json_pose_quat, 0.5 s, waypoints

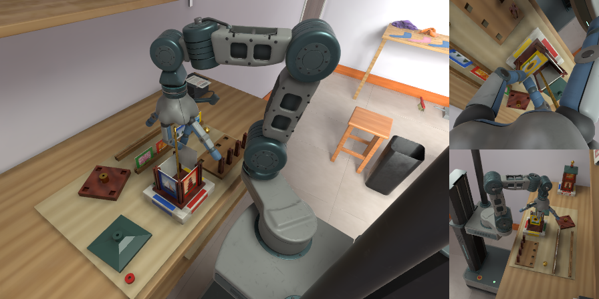R 411 26 189, -5 -1 -100, -5 100 0, 0, tips 0 -8 157, 126 0 136, 0 9 157, -124 0 137. Base. Camera 31 381 655, 40 -61 -68, -80 -60 8
{"arm": {"position": [0.411, 0.026, 0.189], "rotation": [0.025, 0.027, -0.999, 0.002], "gripper": 0.000, "thumb": [0.000, -0.008, 0.157], "index": [0.126, 0.000, 0.136], "middle": [0.000, 0.009, 0.157], "ring": [-0.124, 0.000, 0.137]}, "base": [0.000, 0.000, 0.000]}

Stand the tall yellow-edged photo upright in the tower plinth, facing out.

{"arm": {"position": [0.410, 0.026, 0.142], "thumb": [0.000, -0.002, 0.154], "middle": [0.000, 0.000, 0.152], "ring": [-0.126, 0.000, 0.136]}}
